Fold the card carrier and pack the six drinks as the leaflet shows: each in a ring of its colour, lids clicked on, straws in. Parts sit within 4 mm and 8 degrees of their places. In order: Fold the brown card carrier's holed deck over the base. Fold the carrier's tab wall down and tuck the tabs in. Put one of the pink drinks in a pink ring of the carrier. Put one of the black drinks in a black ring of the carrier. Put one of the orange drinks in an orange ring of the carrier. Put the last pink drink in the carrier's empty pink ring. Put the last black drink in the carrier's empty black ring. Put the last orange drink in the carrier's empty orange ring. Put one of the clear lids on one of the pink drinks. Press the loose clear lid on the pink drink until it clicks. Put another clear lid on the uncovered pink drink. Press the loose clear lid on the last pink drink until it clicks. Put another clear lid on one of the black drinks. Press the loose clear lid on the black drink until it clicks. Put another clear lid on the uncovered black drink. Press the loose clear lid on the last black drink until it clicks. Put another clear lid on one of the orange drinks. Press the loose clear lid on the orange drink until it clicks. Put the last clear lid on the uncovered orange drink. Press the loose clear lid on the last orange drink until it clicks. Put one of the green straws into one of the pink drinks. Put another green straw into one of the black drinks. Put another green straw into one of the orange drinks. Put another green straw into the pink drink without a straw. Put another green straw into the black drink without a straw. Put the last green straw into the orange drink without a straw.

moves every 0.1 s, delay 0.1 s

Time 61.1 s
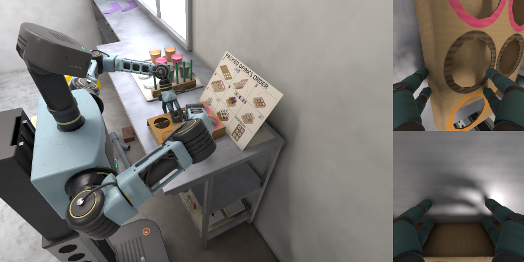C545 R497698420500600501411500454084t518450632i519550631m481550631r481450631e496609350 L472689464521589459541454421092t519552632i519444631m481445630r481552631e384629485

L501502495501500501500i500507501
L500501496502500501500i500508501m500507502
Lm500508502
L500500497i500508501
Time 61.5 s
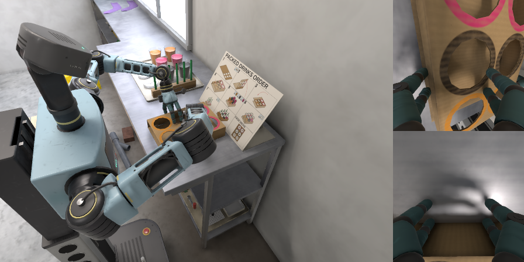C545 R497698420500600501411500454084t518450632i519550631m481550631r481450631e496609350 L472690464520590461542456420091t519552632i519445631m481445631r481552631e385629485

Li500509501m500508501
Lm500508501
hold
Li500508501m500508501
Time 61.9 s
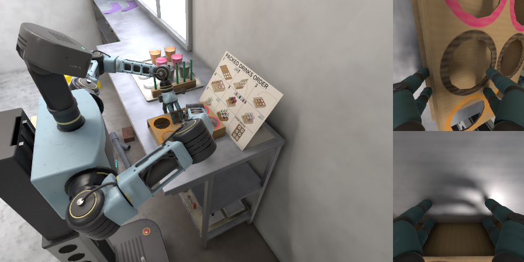C545 R497698419500600501411500454084t518450632i519550631m481550631r481450631e496609350 L472690464520590461542456420089t519552632i519447631m481447631r481552631e385629485

Li500508501
Rr500500499 L500499497499500499500
L500498497498500499500
L500497497497500498500
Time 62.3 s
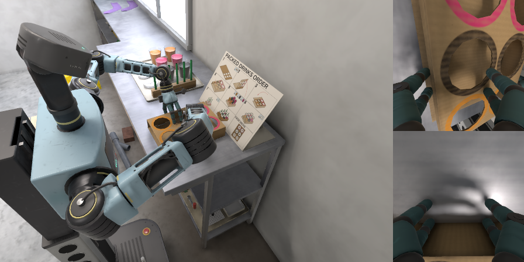C545 R497699419500600501411500454084t518450632i519550631m481550631r481450631e496609350 L472690464520590461542456420088t519552632i519448631m481448631r481552631e385629485

hold
Rm500500499 L501498496
L501499495
L502500494500500500500
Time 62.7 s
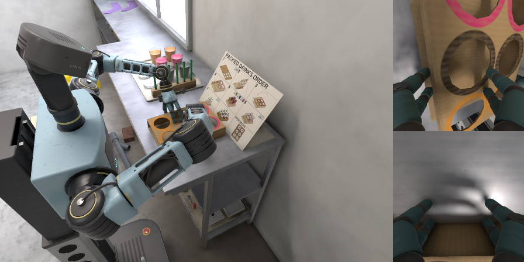C545 R497699419499600501411500454084t518450632i519550631m481550631r481450631e496610350 L472689463522589459541454421088t519552632i519448631m481448631r481552631e385629485

Rr500500501 L501501494501500500500
L501502495502500501500
L501502496502500501500
L501502496
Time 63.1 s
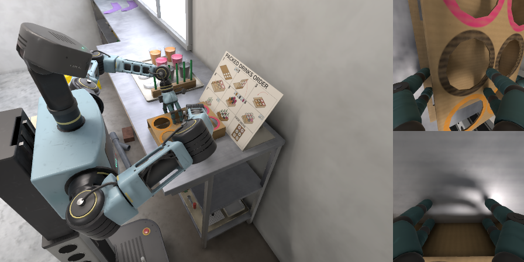C545 R497699419500600501411500454084t518450632i519550631m481550631r481450631e496609350 L473689463521590461542456421088t519552632i519448631m481448631r481552631e385629485

Rm500500501 Lm500506500
Lt500500499i500507501
hold
Li500507502
Lm500506501
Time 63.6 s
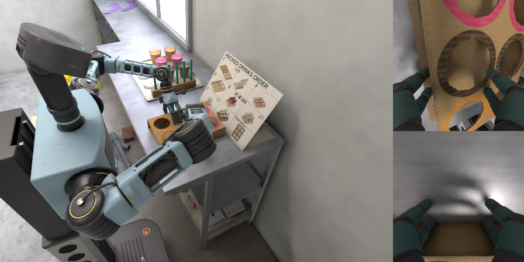C545 R497698419500600501411500454084t518450632i519550631m481550631r481450631e496609350 L473690463520590462542457420088t519552631i519448632m481448631r481552631e386630485

hold
Li500507501
L500500497
hold
Rr500500499 L499500498
hold
Lm500506501
hold
L500500498i500506500
Lm500505501
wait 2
Rm500500499r500500501
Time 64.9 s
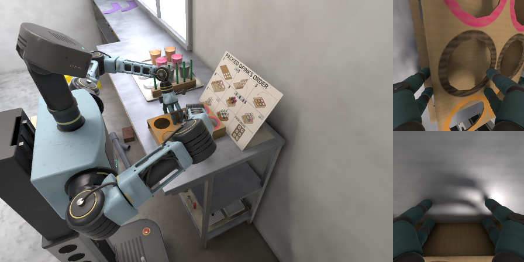C545 R497699419499600501411500454084t518450632i519550631m481550631r481450631e496610350 L473690463520590462542456420087t519552631i519449631m481449631r481553631e385629485

Lr500498500
L499500498m500504501
Li500505500
L499500499
Li500505501r500498501
Li500505501
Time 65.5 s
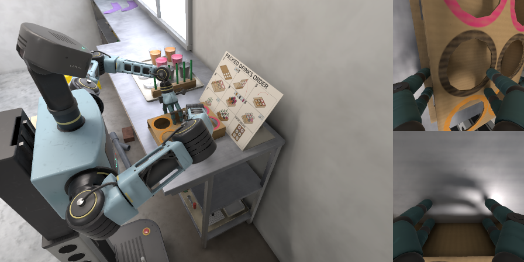C545 R497699420500600501411500454084t518450632i519550631m481550631r481450631e496609350 L472690463520590462542456420088t519552631i519448631m481448631r481553631e385629485

L499500498r500497501
Rm500500501 Li500505501
hold
hold
